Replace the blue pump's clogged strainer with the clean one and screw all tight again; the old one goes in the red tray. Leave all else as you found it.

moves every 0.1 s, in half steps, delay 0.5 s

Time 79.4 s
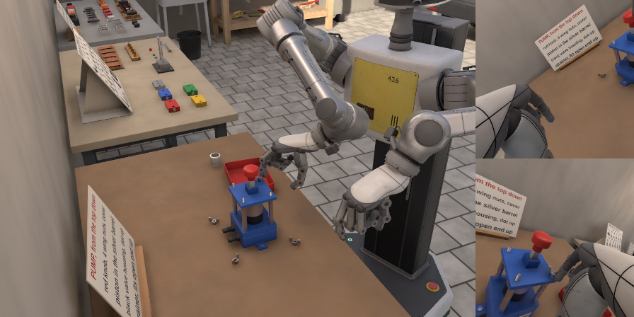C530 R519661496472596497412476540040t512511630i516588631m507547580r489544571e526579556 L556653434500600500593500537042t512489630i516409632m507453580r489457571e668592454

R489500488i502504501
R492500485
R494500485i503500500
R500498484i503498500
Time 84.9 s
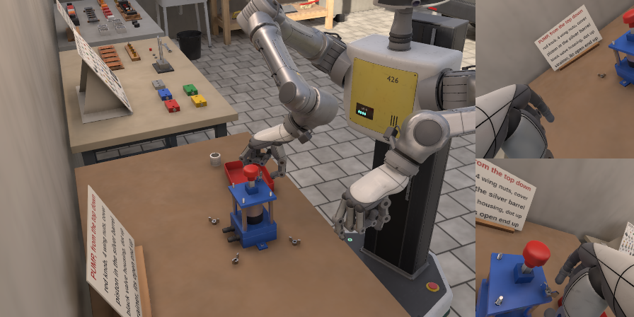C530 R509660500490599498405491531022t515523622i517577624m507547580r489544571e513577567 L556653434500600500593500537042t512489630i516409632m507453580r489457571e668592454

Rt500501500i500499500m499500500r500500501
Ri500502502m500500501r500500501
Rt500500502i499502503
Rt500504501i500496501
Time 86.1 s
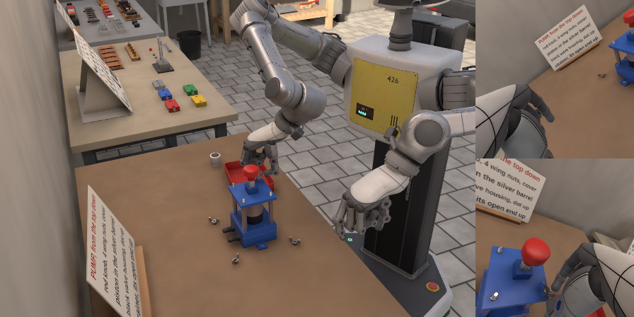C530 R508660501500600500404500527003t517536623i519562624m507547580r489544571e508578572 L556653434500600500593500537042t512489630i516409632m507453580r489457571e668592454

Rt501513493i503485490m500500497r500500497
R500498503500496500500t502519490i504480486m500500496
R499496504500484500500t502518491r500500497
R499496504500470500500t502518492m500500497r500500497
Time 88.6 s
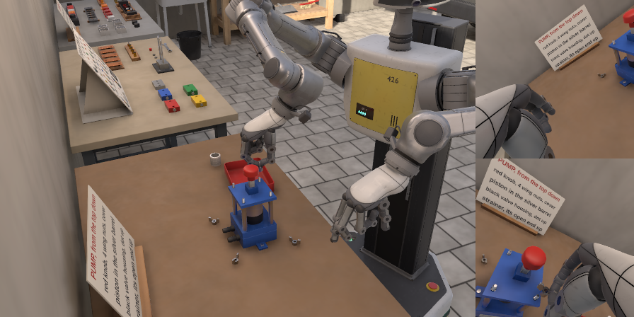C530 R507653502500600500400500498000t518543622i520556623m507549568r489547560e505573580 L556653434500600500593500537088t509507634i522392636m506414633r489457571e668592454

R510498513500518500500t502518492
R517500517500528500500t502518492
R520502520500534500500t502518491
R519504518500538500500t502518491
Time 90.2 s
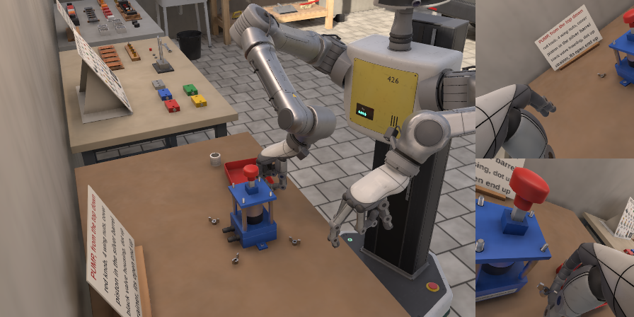C530 R516679510500600500409500541000t519543622i520556623m507549568r489547560e508584567 L556653434500600500593500537104t509510633i525389635m507387635r489457571e668592454

hold
hold
hold
Rt501510496i501490495 L484480518t501495501i500502500m500504500
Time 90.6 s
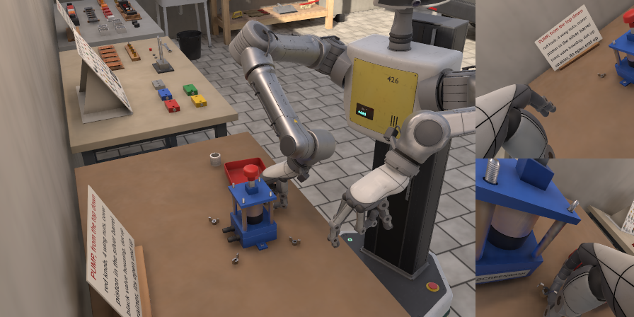C530 R517693510500600500409500541000t518543622i520556623m507549568r489547560e507594563 L556653434500600500593500537104t509510633i525389635m507387635r489457571e668592454

Rt500501500i500499500 L467462535t501491501i500505500m500507500
Rt500499500i501500500 L452450551t502489500i501508499m500510500
Ri501501500 L441450563t502490500i501505499m500510500
Rt500500499 L433454569500502500500t502491500m500511500e432472503
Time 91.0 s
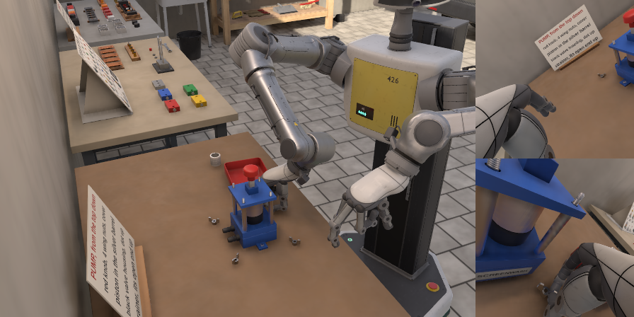C530 R517694510500600500409500541000t519543622i520556623m507549568r489547560e507595562 L556653434500600500593500537104t509510633i525389635m507387635r489457571e668592454

R500496503t500499499i500501499 L429462571t502491500i500504499m500511500e425470508
R502478504t499495500i499505499m500500501 L428472573t502490500i500507499m500511500
R505456507t498490500i498511499m500499505r500498505 L428480575t501496500i500510500m500505500
R511440515t498489500i498512500m500499506 L427482577t501497500i500510500m500505500
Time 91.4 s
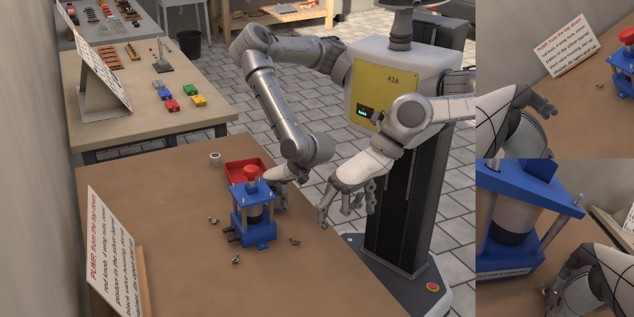C530 R517694510500600500409500541000t518541622i520558624m507549568r489547560e507595562 L548645442500600500593500537086t510499634i525398637m507396635r489457571e663590454

R513434524500498500500t498489500i498511500m499500506r500499506 L427484577500502500500t501497500i500506500m500504500e412482517
R497438531500490500500t498489501i498510501m499500506r500499506 L426488578t500501500i499500500m500501500e412482523
R473448535500482500500t498489501i498510500m500499505r500499505 L427490577t500493500i500503500m500504500r500500499e413488526
R453460536501472498500t498489505i499511503m500499504r500499504 L427492574t500499500i500502500m500501500r500500501e416494528
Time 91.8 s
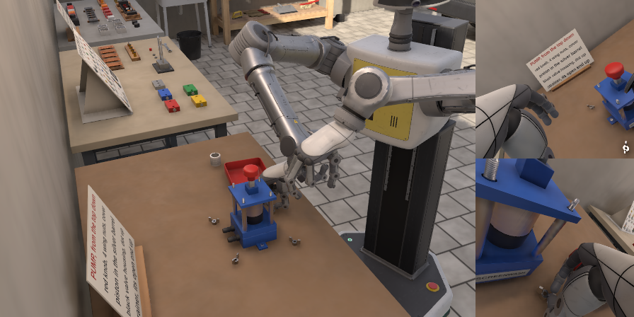C530 R517691511500600500409500541001t518538622i520562623m507549569r489547560e507594563 L533638456500600500593500536064t512488634i526405635m507410635r489457571e648584456

R442468535501466498500t497489507i499511506r500499502 L432494568t500495500i500503500m500503500r500499500e422494531
R435472537500464500500t498492507i500509507 L448496555t500501500i500501500m500499500r500500501
R432472537499464502500t499496503 L465496538i501500500
R433470535499466502500e466484587 L484498518i500499500
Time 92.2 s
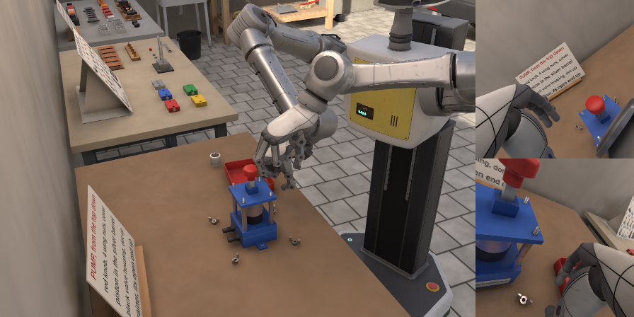C530 R517678516500600499407500536022t515524622i517576624m506548577r489545569e506585569 L517636473501600500593499536058t513486634i525412635m507413635r489457571e630580460

R432470534502466501500e470486588 L498498506
R432472534502464501500e471494593
R432472534500464500500e473502597
R431472536500466500500
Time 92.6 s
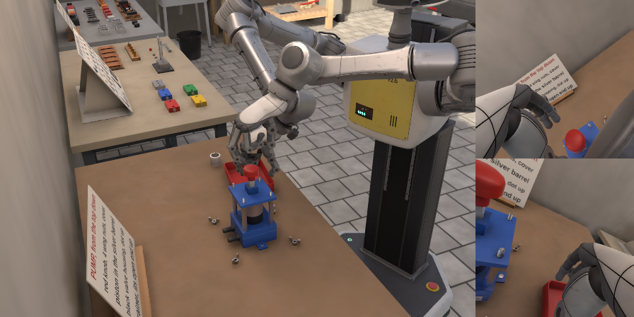C530 R504672523501600499401501512041t512511630i516590630m506547580r489543571e499578585 L503635485501600500593499536052t513483634i525415635m507415635r489456572e614577466

R429472537499466502500
R432472537499464502500
R433472535500464500500
R432472534500464500500
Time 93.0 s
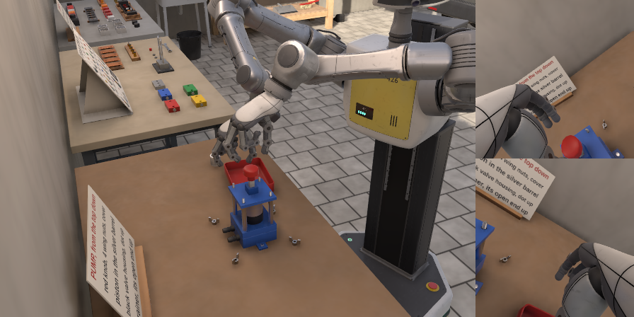C530 R489666530500600500401500485042t512511630i516591631m506547580r489543571e492575605 L502635487500600500593500536054t513484634i525414635m507414635r489457572e611577467

R432472534499466502500
R440474530499470502500
R450478525500474500500e498518546
R467484517500480500500e499512526
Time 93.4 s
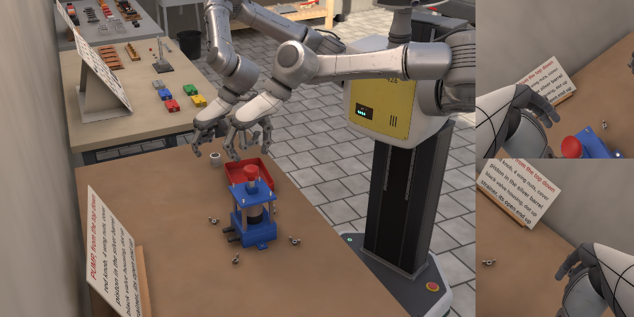C530 R474660538500600500408500460042t512511630i516591631m506547580r489543571e487577627 L502635487500600500593500536054t513484634i525414635m507414635r489457572e611578467

R481488510499488502500
hold
hold
R503498500500500500500
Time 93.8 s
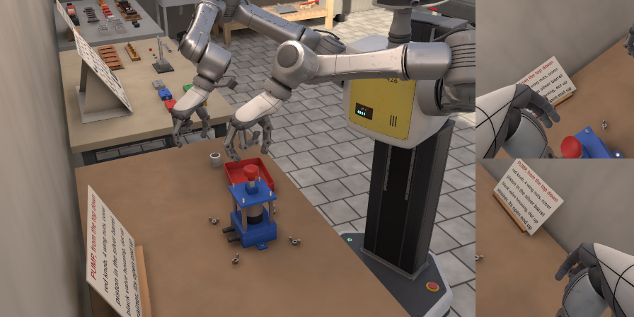C530 R459655544500600500421500439042t512511630i516591631m506547580r489543571e486582644 L502635487500600500593500536054t513484634i525414635m507414635r489457572e611578467

hold
hold
hold
hold
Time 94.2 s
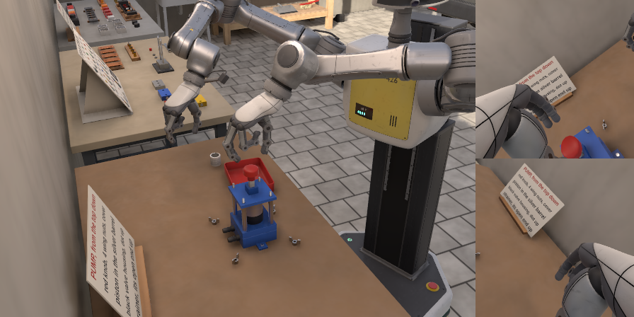C530 R455653546500600500425500433042t512511630i516591631m506547580r489543571e486584648 L502635487500600500593500536054t513484634i525414635m507414635r489457572e611578467

R504498498
R507498495 L504498498
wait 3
L504516501500502500500
L504534501
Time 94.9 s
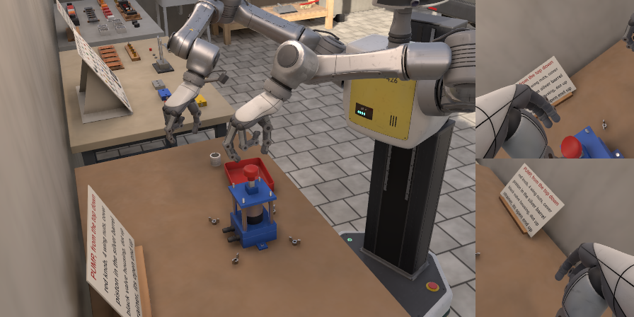C530 R455653546500600500425500433042t512511630i516591631m506547580r489543571e486584648 L502635487500600500593500536054t513484634i525414635m507414635r489457572e611578467

L503542500
L503538500
R504498501 L503534500
L504526501
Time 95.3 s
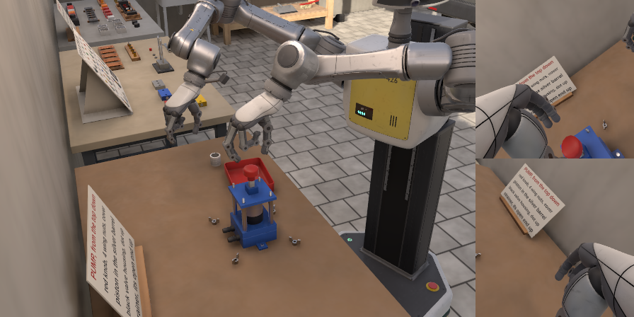C530 R456653546500600500425500433042t512511630i516591631m506547580r489543571e486584648 L502635487500600500593500536054t513484634i525414635m507414635r489457572e611578467

L504514501
hold
L503498500
hold
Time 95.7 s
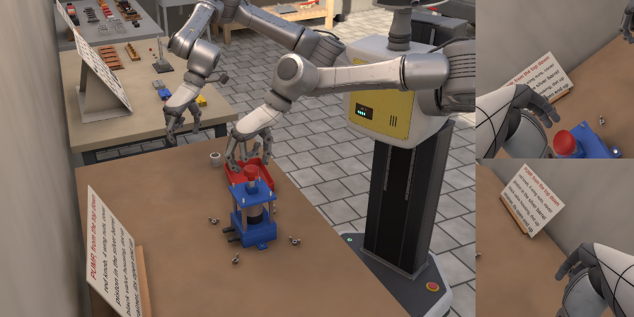C530 R456653546500600500425500433042t512511630i516591631m506547580r489543571e486584648 L502643487501600500594499535054t513484634i525414635m507414635r489457572e610582465

Lt500498500i500502500m500502500
Lt501495500i500505500m500505500
Lm500505500
Lt501496500i500505500m500505500
Lt501496500i500505500m500505500
Li500505500m500505500
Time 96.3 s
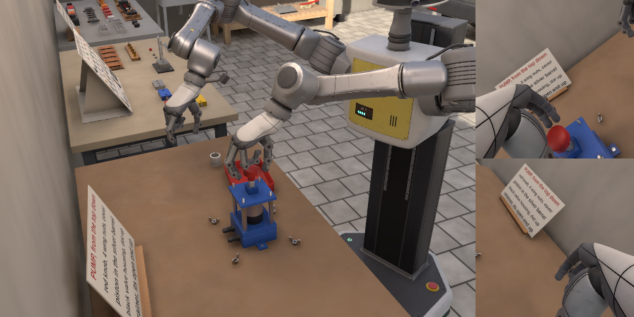C530 R456653546500600500425500433042t512511630i516591631m506547580r489543571e486584648 L502647487501600500594499535054t513484634i525414635m507414635r489457572e610584464

Lt501496500i500505500m500505500
Lt501496500i500505500m500505500
Li500505500m500505500
Lt500501500i500505500m500501500
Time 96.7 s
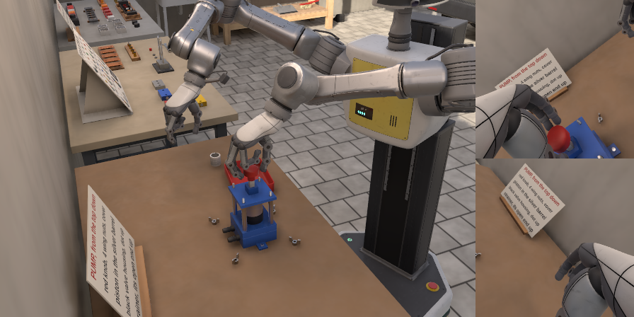C530 R456653546500600500425500433042t512511630i516591631m506547580r489543571e486584648 L502647487501600500594499535042t514479634i525420635m507420635r489457572e610584464

Lt501488497i499505498m500505498r500500498
Lt502474493i499510497m500511496r500500497
L503496500t503468490i498513496m499513495r500500497
L503480500t503471491i498514496r500500497e500488506
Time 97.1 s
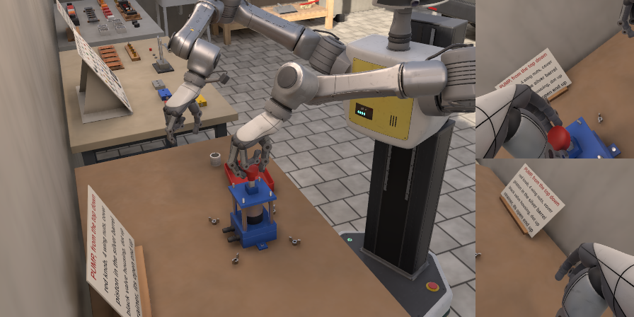C530 R456653546500600500425500433042t512511630i516591631m506547580r489543571e486584648 L502647487501600500594499535033t514475634i525426636m507426636r489457572e610584464

L504464501t503470490i498517495m499516494r500500497e502480510
L504454501499500502500t503470490r500500497e504482508
L504452501t503467488i498518494m500516493r500500497e504484508
L503452500t503466487m500516493r500499497e502482510
